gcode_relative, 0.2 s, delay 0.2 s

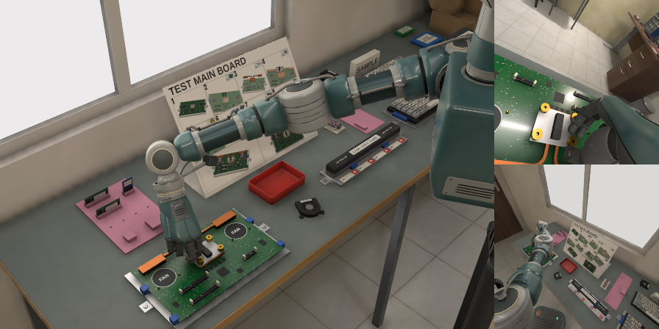R 572 143 850, 6 -6 -100, -66 75 -9, 17, tips 15 30 125, 24 61 125, 6 63 125, -10 40 66, -21 39 59. Base. Camera 189 948 1802, 23 -75 -63, -96 -29 0

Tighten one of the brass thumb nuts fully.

G91 G1 X-0.2 Y-0.4 Z0.1 A0.3 B0.3 C-1.1 S11.2
M100 (thumb) 0.2 1.1 -0.8
M100 (index) -0.4 -4.5 -0.2
M100 (middle) 0.0 -5.0 0.0
